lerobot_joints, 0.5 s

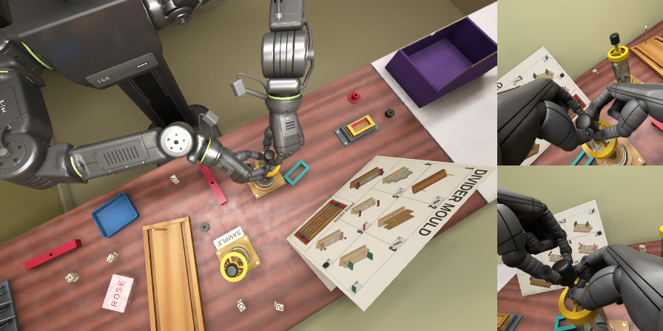R joints 93 3 -92 84 -141 39 -46, 561 240 197, 4 87 -49, 100 -4 0, 3, tips 15 31 104, 24 47 105, 7 47 105, -8 34 48, -18 34 44. L joints -32 131 35 100 114 -43 38, 562 247 236, -1 -25 -97, -100 4 0, 10, tips 12 -24 104, 13 -54 105, 5 -38 53, -8 -34 48, -18 -34 44. Torso joints 665. Base. Camera 687 144 696, -26 11 -96, 43 90 -2
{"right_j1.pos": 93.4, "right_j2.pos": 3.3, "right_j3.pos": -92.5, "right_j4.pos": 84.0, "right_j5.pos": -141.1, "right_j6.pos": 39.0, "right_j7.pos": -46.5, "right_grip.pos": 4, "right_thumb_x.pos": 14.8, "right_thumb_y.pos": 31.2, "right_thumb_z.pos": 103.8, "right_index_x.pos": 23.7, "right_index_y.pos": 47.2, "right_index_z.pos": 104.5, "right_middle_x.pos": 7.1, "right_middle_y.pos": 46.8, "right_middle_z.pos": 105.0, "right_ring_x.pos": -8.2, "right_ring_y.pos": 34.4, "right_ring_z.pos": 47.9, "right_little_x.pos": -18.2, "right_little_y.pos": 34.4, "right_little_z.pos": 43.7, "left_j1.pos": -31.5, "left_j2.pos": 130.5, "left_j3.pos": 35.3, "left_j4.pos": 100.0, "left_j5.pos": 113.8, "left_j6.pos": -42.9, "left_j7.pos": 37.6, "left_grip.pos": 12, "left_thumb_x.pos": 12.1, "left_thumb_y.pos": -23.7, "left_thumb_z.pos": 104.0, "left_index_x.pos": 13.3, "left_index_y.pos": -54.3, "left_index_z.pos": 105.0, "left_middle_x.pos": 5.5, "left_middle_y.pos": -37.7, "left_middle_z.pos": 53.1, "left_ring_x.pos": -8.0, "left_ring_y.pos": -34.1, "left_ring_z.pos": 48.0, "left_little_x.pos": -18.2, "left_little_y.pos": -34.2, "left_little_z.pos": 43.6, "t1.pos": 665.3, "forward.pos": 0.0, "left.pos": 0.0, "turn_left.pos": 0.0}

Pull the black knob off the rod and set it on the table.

{"right_j1.pos": 92.9, "right_j2.pos": 3.0, "right_j3.pos": -92.8, "right_j4.pos": 83.5, "right_j5.pos": -141.5, "right_j6.pos": 38.8, "right_j7.pos": -46.5, "right_grip.pos": 0, "right_thumb_x.pos": 17.4, "right_thumb_y.pos": 60.9, "right_thumb_z.pos": 87.7, "right_index_x.pos": 16.7, "right_index_y.pos": 32.2, "right_index_z.pos": 97.1, "right_middle_x.pos": 3.6, "right_middle_y.pos": 31.2, "right_middle_z.pos": 96.1, "right_ring_x.pos": -8.2, "right_ring_y.pos": 34.5, "right_ring_z.pos": 47.7, "right_little_x.pos": -18.2, "right_little_y.pos": 35.4, "right_little_z.pos": 42.6, "left_j1.pos": -31.5, "left_j2.pos": 130.6, "left_j3.pos": 35.8, "left_j4.pos": 99.4, "left_j5.pos": 114.4, "left_j6.pos": -43.5, "left_j7.pos": 37.0, "left_grip.pos": 0, "left_thumb_x.pos": 16.8, "left_thumb_y.pos": -55.2, "left_thumb_z.pos": 89.2, "left_index_x.pos": 19.1, "left_index_y.pos": -24.6, "left_index_z.pos": 90.2, "left_middle_x.pos": 5.5, "left_middle_y.pos": -37.8, "left_middle_z.pos": 53.0, "left_ring_x.pos": -9.0, "left_ring_y.pos": -35.1, "left_ring_z.pos": 47.1, "left_little_x.pos": -18.2, "left_little_y.pos": -35.1, "left_little_z.pos": 42.6, "t1.pos": 665.1, "forward.pos": 0.0, "left.pos": 0.0, "turn_left.pos": 0.0}
